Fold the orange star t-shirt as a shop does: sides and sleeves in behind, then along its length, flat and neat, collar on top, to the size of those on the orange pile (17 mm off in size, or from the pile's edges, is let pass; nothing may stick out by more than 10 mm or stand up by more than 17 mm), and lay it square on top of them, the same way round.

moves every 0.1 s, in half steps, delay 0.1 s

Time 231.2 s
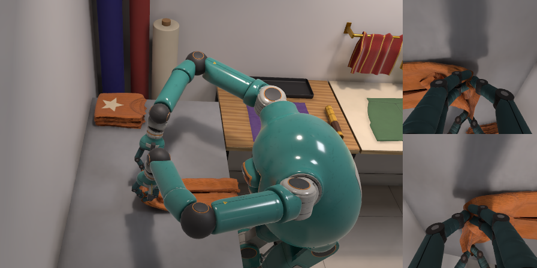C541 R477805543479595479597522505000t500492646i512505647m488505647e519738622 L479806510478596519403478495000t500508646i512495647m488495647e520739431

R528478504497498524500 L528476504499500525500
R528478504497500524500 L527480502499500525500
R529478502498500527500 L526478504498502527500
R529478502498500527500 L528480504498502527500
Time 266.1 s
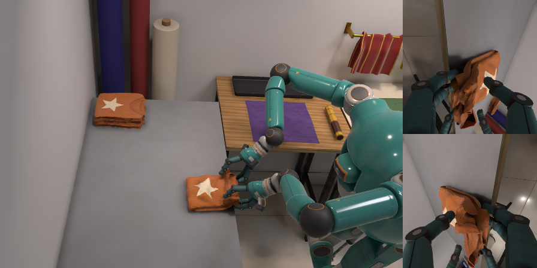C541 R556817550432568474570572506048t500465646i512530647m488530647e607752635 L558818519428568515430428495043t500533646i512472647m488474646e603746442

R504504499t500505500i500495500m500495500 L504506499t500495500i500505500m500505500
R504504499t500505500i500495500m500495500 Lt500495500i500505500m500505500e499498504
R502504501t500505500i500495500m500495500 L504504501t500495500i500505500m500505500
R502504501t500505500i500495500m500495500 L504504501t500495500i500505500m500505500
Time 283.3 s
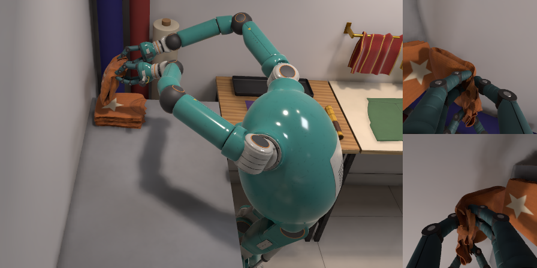C541 R441765663408532475532595502003t500485647i512504647m488505647e564722680 L442766632407532516468405498001t500513647i512495647m488495648e499730549

R474514496501500498500 L473514498
R476514497501500498500 L478514497501500498500
R483516501501500496500 L482516497501500496500
R487516500 L488516498
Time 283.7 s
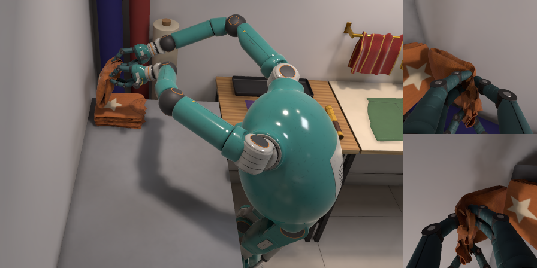C541 R435768663409533475534594502003t500485647i512504647m488505647e558723676 L437769632407533516466406498001t500513647i512495647m488495648e498733549

R490516499501500498500 L490516499501500498500
R492520500499502496500 L491518501501500498500
R490516499 L491516501499500496500e505504506
R492516500501500498500 L492516500
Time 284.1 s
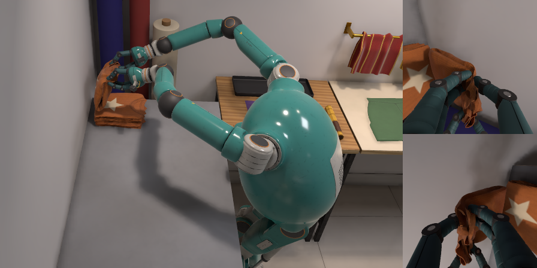C541 R433772663410535475536593502003t500485647i512504647m488505647e554724674 L434772632408535516464407498001t500513647i512495647m488495648e498736549

R496510501 L494508498
L498508499
R500498500500500500500 L500498500
hold
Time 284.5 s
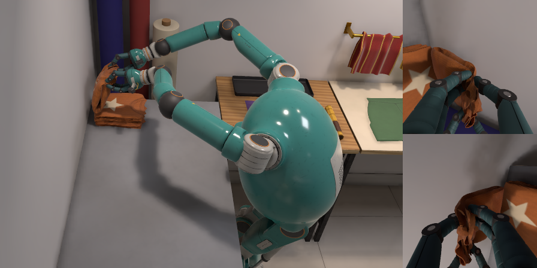C541 R431774663410536475537593502003t500485647i512504647m488505647e552725672 L433775632408537516463407498001t500513647i512495647m488495648e498736550

hold
hold
hold
hold
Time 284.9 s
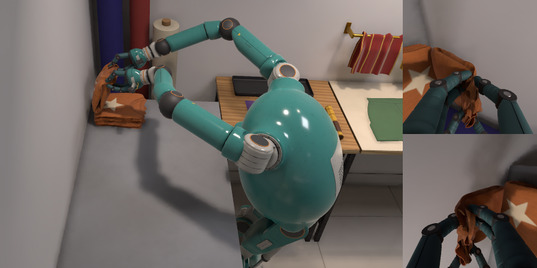C541 R431774663410536475537593502003t500485647i512504647m488505647e552725672 L433775632408537516463407498001t500513647i512495647m488495648e498736550

hold
hold
hold
hold
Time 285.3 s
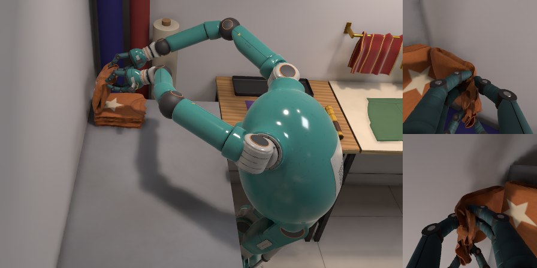C541 R431774663410536475537593502003t500485647i512504647m488505647e552725672 L433775632408537516463407498001t500513647i512495647m488495648e498736550

hold
R495500503 L496500501
R491502503 L491502503
R489502503 L490504505
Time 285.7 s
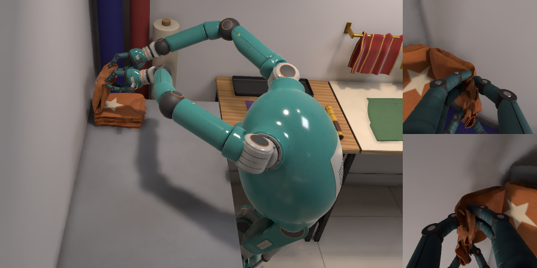C541 R431774663410536475537593502003t500485647i512504647m488505647e552725672 L432775632408537516463407498001t500513647i512495647m488495648e498736550

R489504501 L491504503500498500500
R495506503 L495506503
R499508502 L502508501
R502508501 L502508499
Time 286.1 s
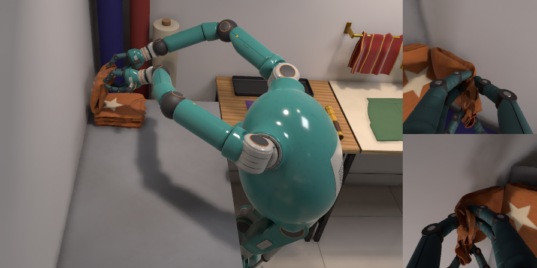C541 R429775664410536475537593502003t500485647i512504647m488505647e550726671 L431776633408537515463407498001t500513647i512495647m488495648e499738552

R502508501 L502508499
R502510501 L502510501
R504508499 L504510501
R513508500501500498500 L510508501501500498500
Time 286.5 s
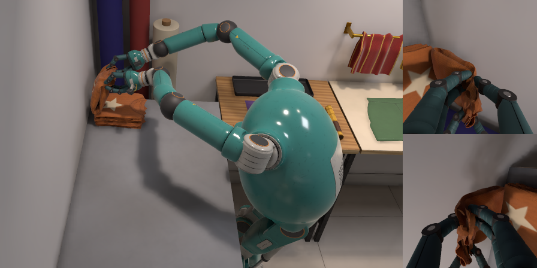C541 R429777664410536475537593502003t500485647i512504647m488505647e550728671 L431778633408537515463407498001t500513647i512495647m488495648e499739552

R521508500501498496500 L521508500501500496500
R525508501499498496500 L525508501501500496500
R525510501499500496500e515484507 L525508501501500496500
R524510503501500496500e511484505 L525508501499500496500
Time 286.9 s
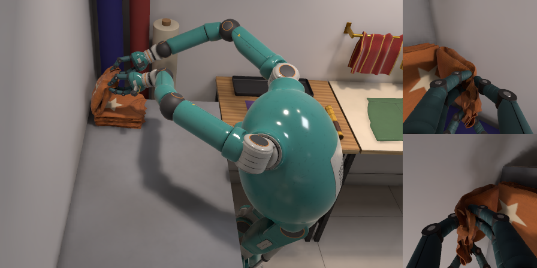C541 R434779664411539474540592502003t500485647i512504647m488505647e553727673 L436780633409539516460408498001t500513647i512495647m488495648e499739551

R523508501502500494500e514492510 L523510501500500494500
R521512500500500494500e514494509 L521512500
R519512500499500496500 L518512501501500496500
R518514501501500496500 L518516501499500496500
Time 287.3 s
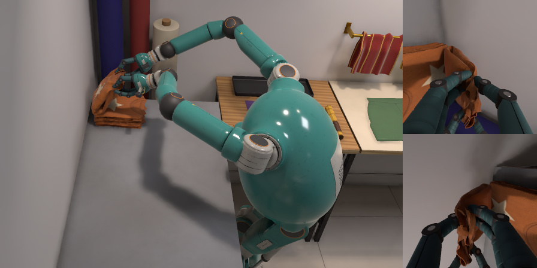C541 R439781664413542475543590502003t500485647i512504647m488505647e556725675 L441782633411542516457410497001t500513647i512495647m488495648e499739551

R518518501500500494500 L518518501500500494500
R518514501 L518514501
R519514500501500496500 L516514501501500496500
R518518501502500494500 L518516501500500494500
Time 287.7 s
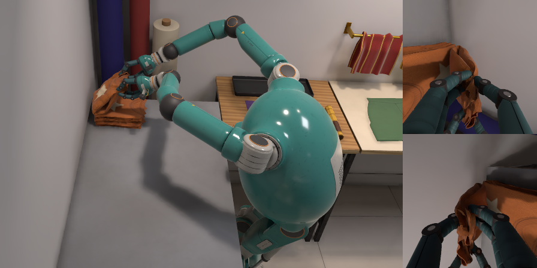C541 R443785664414545475546589502003t500485647i512504647m488505647e558724677 L445786633412545516454411497001t500513647i512495647m488495648e499740551

R516514501 L518516501
R516518501499500496500 L516520501499500496500
R516524501500500494500 L516524501500500494500
R516522501500500494500 L516524501502500494500
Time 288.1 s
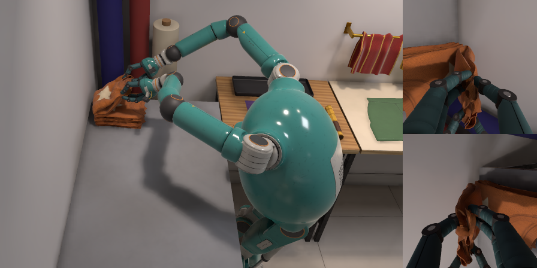C541 R447789664416548475549587502003t500485647i512504647m488506647e560724678 L449790634414549516450413498001t500513647i512495647m488495648e499741552

R516524501500500494500 L516522501502500494500
R516522501500500494500 L516522501500500494500
R516522501500500494500 L515522500500500494500
R510514501501500496500 L508514500
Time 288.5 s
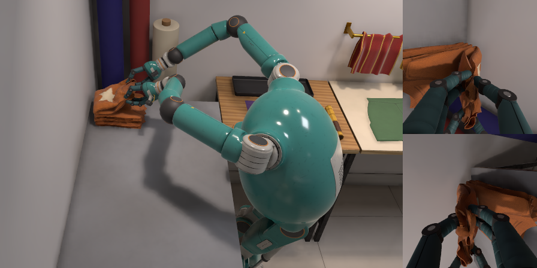C541 R450794665418552475553585502003t500485647i512505647m488506647e561725679 L452795634416553516446416497001t500513647i512495647m488495648e499743552

L504504501
hold
L500500500
hold
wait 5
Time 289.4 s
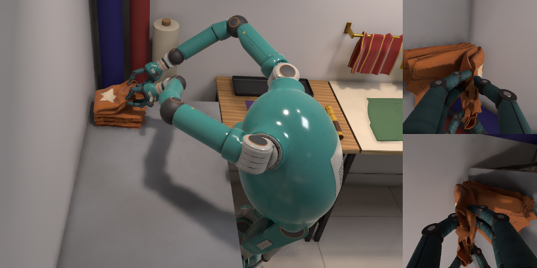C541 R451795665419553475554584503003t500485647i512505647m488506647e561725679 L453796634417553516446416497001t500513647i512495647m488495648e499744552

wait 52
R504506499501500498500 L504506499501500498500
R509512499500500494500 L509512499500500494500
R511516499500500494500 L511516499500500494500
R511516499500498494500 L510516501502500494500
R513518500500500494500 L510516501502500494500
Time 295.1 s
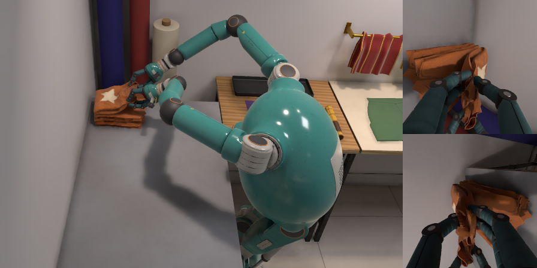C541 R452797664421555475557582503003t500485647i512505647m488506647e560724678 L454799633419556516443418497001t500513647i512495647m488495648e499745552

R511514499502500494500 L509514499500500494500
R508514500502500494500 L509514499500500494500
R504512499500500494500 L506512500
R506512500 L506512500499500496500
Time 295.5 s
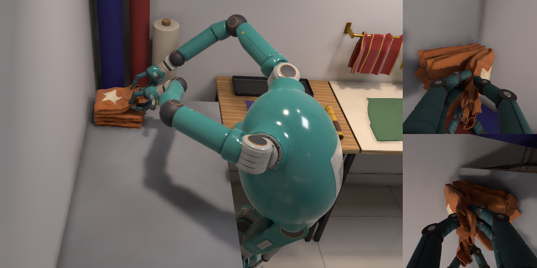C541 R455801664423559475560580503003t500485647i512505647m488506648e559723677 L457802633421559516439421497001t500513647i512495647m488495648e499747551

R506512500499500496500 L506512500500500494500
R506512500500500494500 L506512500
R504510499 L504510499501500496500
R504506499501500498500
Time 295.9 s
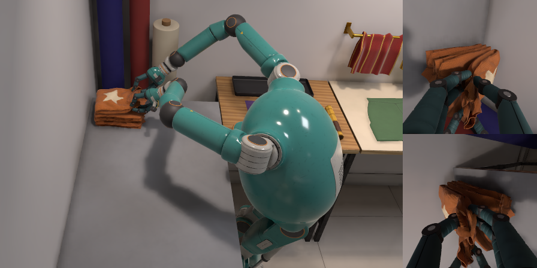C541 R456804664425562475563577503003t500485647i512505647m488506648e558722676 L458805634423562516437423497001t500513647i512495647m488495648e499748551

R502502501501500498500 L500502500
hold
hold
hold
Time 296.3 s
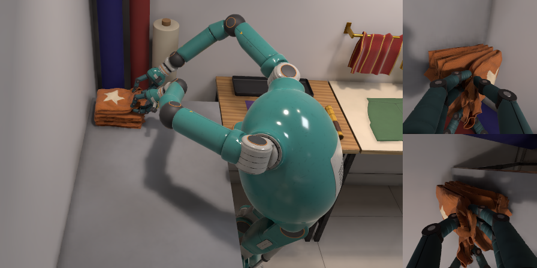C541 R456805664426563475564577503003t500485647i512505647m488506648e557722675 L459806633424563517436423496001t500513647i512495647m488495648e499748551

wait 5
R502500501 L502500499
R504502501 L503500497
R506502500 L504502495
L506502495
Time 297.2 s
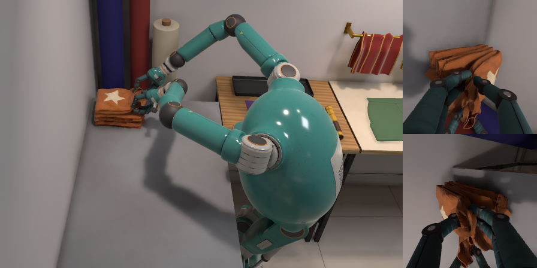C541 R457805664426563475564577503003t500485647i512505647m488506648e558722676 L459806633424563517436423496001t500513647i512495647m488495648e499748551

R502500501 Le499492502
hold
hold
hold
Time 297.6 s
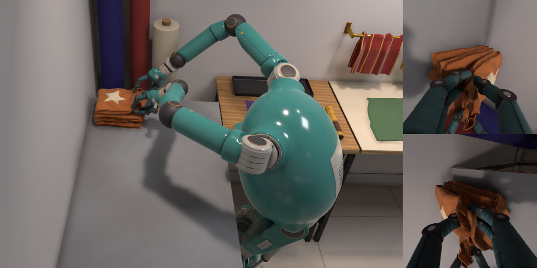C541 R457805664426563475564577503003t500485647i512505647m488506648e558722676 L459806633424563517436423496001t500513647i512495647m488495648e498747551

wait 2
R498498499i500488494m500487494 L498498499m500512494
R498494499t500508496i500498498m500498498 L496494499t500493496i500501498m500502497
R496492499t500490499i500518500m500517500 L496492501t500512499i500482500m500482500
R496494499t500477499i500531499m500527499 L496494501t500525500i500474500m500473500
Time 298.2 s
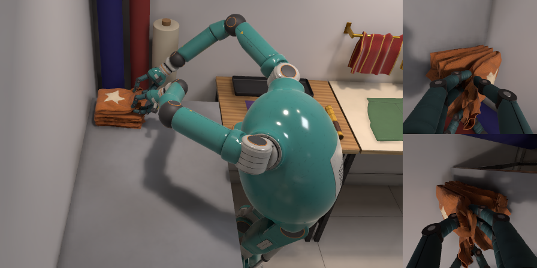C541 R457804664426563475564577503004t500485647i512506647m488507648e558722676 L459805632424563517436423496002t500513646i512494647m488494647e498747551

R496496501t500475499i500530499m500527499 L496496499t500527500i500473500m500472500
R496496501t500484499i500519499m500519499 L494494498t500516499i500480499m500481499
R496494501 L496494501t500506499i500489499
R496494501t500499500i500504500m500504500 L496494501
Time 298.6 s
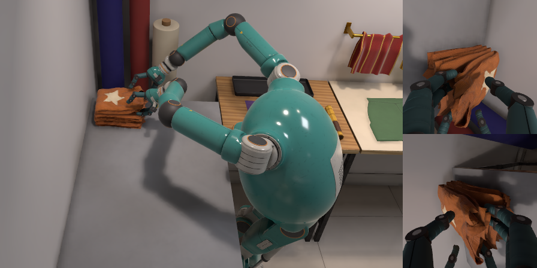C541 R456803664426563475564577503055t500462645i512535647m488534647e557721675 L458804632424563517436423496055t500538646i512467647m488466647e498746550

R496496499 L496496499
R496496499i500501500 L494496498
R496496501 L496496501
R496496501 L496494501
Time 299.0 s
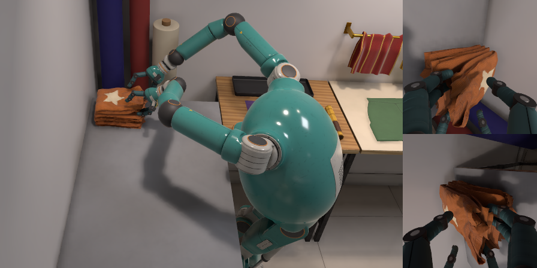C541 R455802664426563475564577503060t500461645i512538646m488538647e557720674 L457803632424563517436423496060t500539645i512462646m488462647e498746550

R496494499 L496494499
R496494499e499504502 L494494498
R494494498e505502504 L496496501
R496496501 L496496501
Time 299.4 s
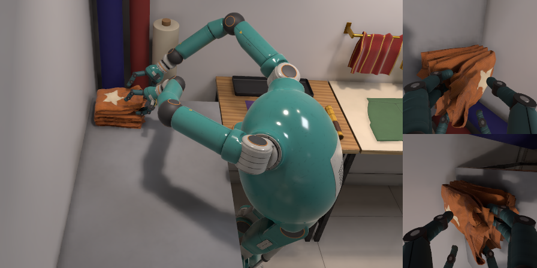C541 R454801664426563475564577503060t500461645i512538646m488538647e556720674 L456802632424563517436423496060t500539645i512462646m488462647e498745550

R496494501 L496494501
R496494499 L496492499
R496496499 L496494499
R496496501 L498496499
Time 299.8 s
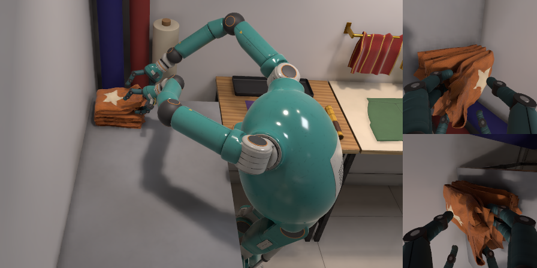C541 R453799664426563475564577503060t500461645i512538646m488538647e556719673 L455800632424563517436423496060t500539645i512462646m488462647e497745550

R502496501 L504498501
R510498501e514502510 L510500501
R515500500e518504516 L514500502
R515502500 L515502500
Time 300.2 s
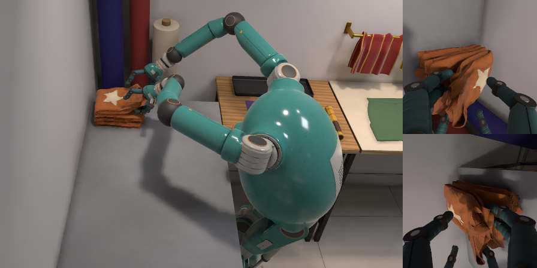C541 R454799664426563475564577503060t500461645i512538646m488538647e557719674 L456800632424563517436423496060t500539645i512462646m488462647e497744550

R514504502 L515502500
R513500500 L513500500
R513500500 L514500502
R515500500 L515500500
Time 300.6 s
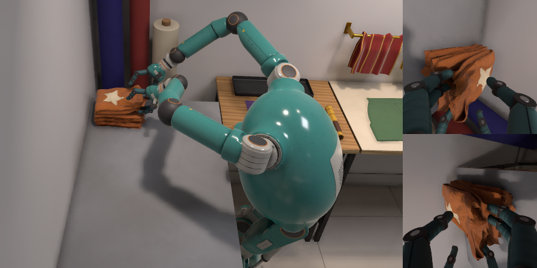C541 R457799664426563475564577503060t500461645i512538646m488538647e560719676 L459800632424563517436423496060t500539645i512462646m488462647e498744550

R514500502 L515500500
R512500502 L513502500
R513502500 L512502502
R515502500 L515502500
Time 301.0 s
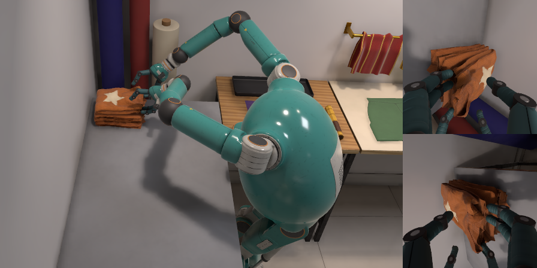C541 R460799664426563475564577503060t500461645i512538646m488538647e563719678 L462800632424563517436423496060t500539645i512462646m488462647e498744550

R521502500 L520500502
R525500501 L525500501
R527500502 L527502502
R527502502 L527504502
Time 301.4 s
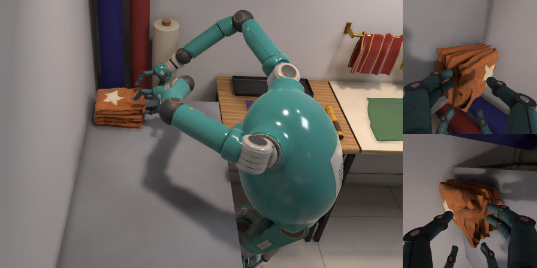C541 R464800664426563475564577503060t500461645i512538646m488538647e567719680 L466800633424563517436423496060t500539645i512462646m488462647e499744551

R527502502 L527502502
R527502502 L527502502
R527500502 L527502500
R525502499 L525502501
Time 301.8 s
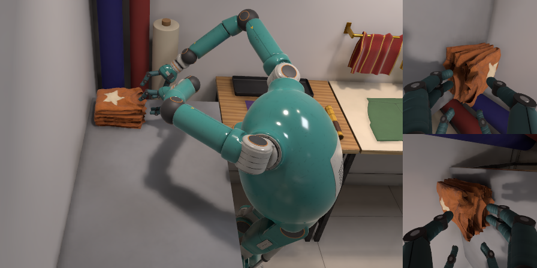C541 R470800665426563475564577503060t500461645i512538646m488538647e572719683 L472801633424563517436423496060t500539645i512462646m488462647e500744553

L515502500
hold
R500500500 L500502500
hold
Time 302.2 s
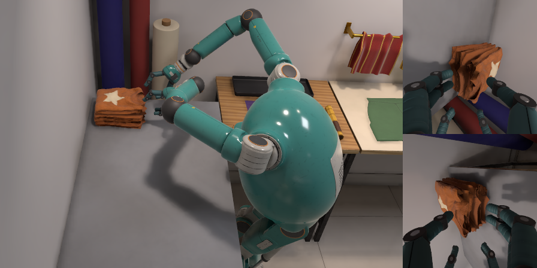C541 R474801665426563475564577503060t500461645i512538646m488538647e575719684 L476801633424563517436423496060t500539645i512462646m488462647e500744553

hold
hold
R496484501 L496482501
R491466501 L492466500
R490460499 L490458499
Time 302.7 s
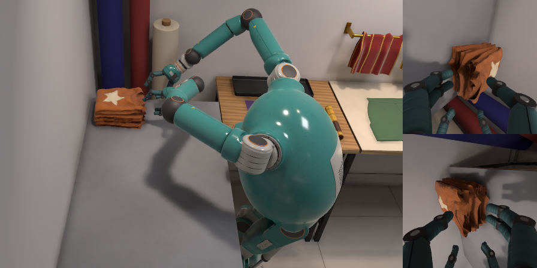C541 R473799665426563475564577503060t500461645i512538646m488538647e575717684 L475800633424563517436423496060t500539645i512462646m488462647e500744553

R490462499 L490460499
R489460501 L490460499
R489460501 L490460499
R490462499 L489460501
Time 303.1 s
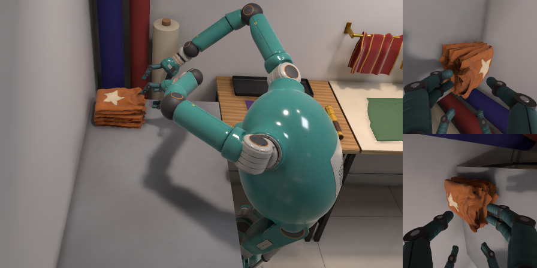C541 R471790665426563475564577503060t500461645i512538646m488538647e574710680 L473791633424563517436423497060t500539645i512462646m488462647e499739552

R492464500e503482490 L490462499e501472496
R496478501e506494500 L494478500
R498494501502500501500e502500501
L500500500
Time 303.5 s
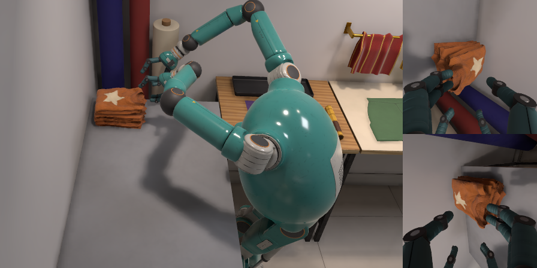C541 R469783665426563475564577503060t500461645i512538646m488538647e574706678 L471784633424563517436423496060t500539645i512462646m488462647e499734551

hold
L500498500
hold
R496494499 L494496500
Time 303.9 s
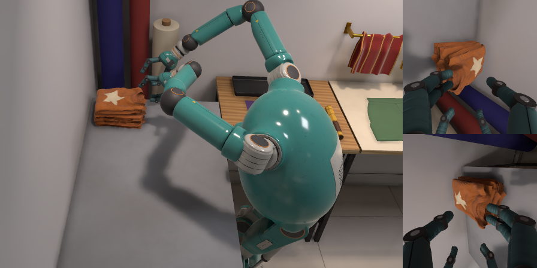C541 R469783665426563476564577504060t500461645i512538646m488538647e574706678 L471784633424563517436423496060t500539645i512462646m488462647e499734551

R485484500 L485484500
R477476499e485490487 L480476498
R476474497e487490488 L478474497
R478476497e486494490 L477474499
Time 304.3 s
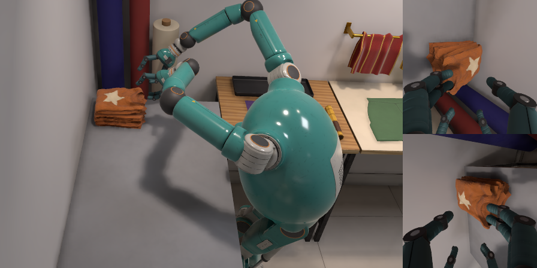C541 R466779665426563475564577504060t500461645i512538646m488538647e572704676 L468780633424563517436423496060t500539645i512462646m488462647e499732550

R477476499e487492488 L477474499
R477476501e486490485 L477476499
R477474499e485492487 L475474499
R484480499e490498493 L482480499
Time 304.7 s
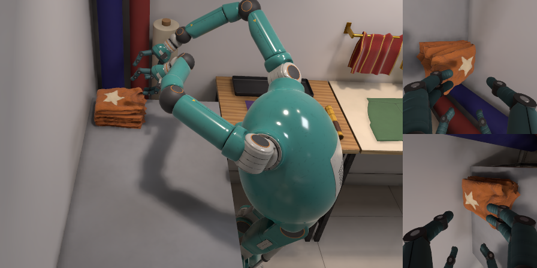C541 R461774665426563475564577504060t500461645i512538646m488538647e569702673 L463775633424563517436424496060t500539645i512462646m488462647e498730549

hold
R498500499
R500498500500500500500
hold
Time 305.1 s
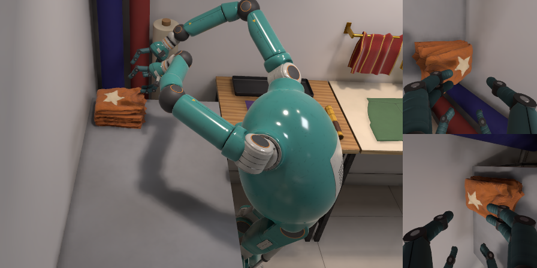C541 R459772664426562475564577503060t500461645i512538646m488538647e568702672 L461773633424563517436424496060t500539645i512462646m488462647e498729548

hold
hold
R476508490500500506500 L500500500
R451516481498500512500
R442520478497500516500
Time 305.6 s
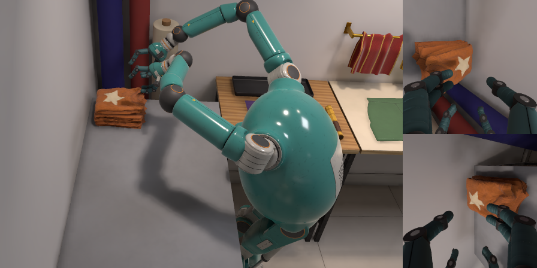C541 R456773663424560475562579503060t500461645i512538646m488538647e567703673 L462773633424563517436423496060t500539645i512462646m488462647e498729548

R442518478499500518500
R444518477499500516500
R444516477499500516500
R442516476499502518500
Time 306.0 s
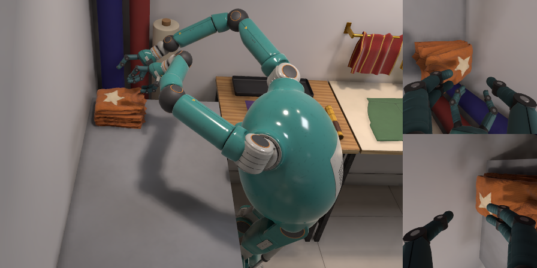C541 R443776658418551475552586503060t500461645i512538646m488538647e559715674 L461773633424563517436423496060t500539645i512462646m488462647e498729548

R444520479499500516500
R451520483498500514500
R458520487498500512500
R460520488499500510500
